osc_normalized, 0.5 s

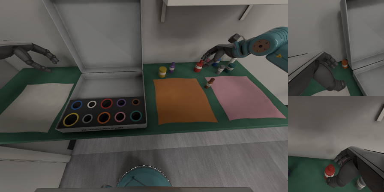R 686 -328 66, 16 48 -87, 95 -32 0, 54, tips 15 12 124, 21 81 125, 4 82 125. L 583 393 122, 8 -49 -87, -99 -17 0, 53, tips 15 -13 124, 21 -81 125, 4 -81 126. Base. Camera 234 0 374, 59 0 -81, 0 -100 0

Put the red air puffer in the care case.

[0.025, 0.067, -0.121, 0.000, -0.007, 0.000, -0.13, 0.000, 0.000, 0.000, 0.000, 0.000, 0.000, 0.000, 0.000, 0.000, 0.000, 0.000, 0.000, 0.000, 0.000, 0.000, -0.12, 0.000, 0.000, 0.000, 0.000, 0.000, 0.000, 0.000, 0.000, 0.000, 0.000, 0.000, 0.000]
